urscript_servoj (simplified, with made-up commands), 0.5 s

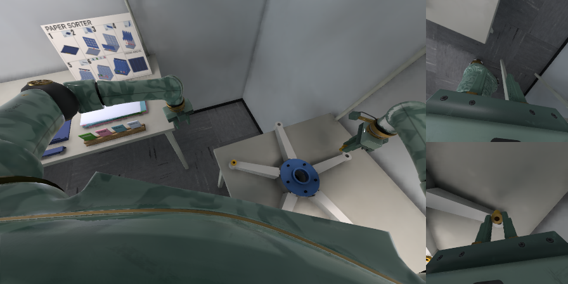R joints 37 49 -27 69 88 -107 -34, 475 -492 78, 0 0 -100, 93 -37 0, 23. L joints 68 42 -89 93 94 -88 -62, 461 221 68, 0 -1 -100, 63 -78 1, 42. Torso joints 379. Base. Camera 115 12 616, 45 9 -89, 19 -98 0
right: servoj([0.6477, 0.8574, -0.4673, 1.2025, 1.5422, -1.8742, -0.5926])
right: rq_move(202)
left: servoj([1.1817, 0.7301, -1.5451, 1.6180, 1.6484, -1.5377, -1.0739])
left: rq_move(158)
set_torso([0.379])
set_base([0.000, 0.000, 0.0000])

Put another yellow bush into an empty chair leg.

right: servoj([0.6625, 0.8619, -0.5182, 1.1915, 1.4610, -1.9116, -0.5555])
right: rq_move(255)
set_base([0.000, 0.000, 0.0006])
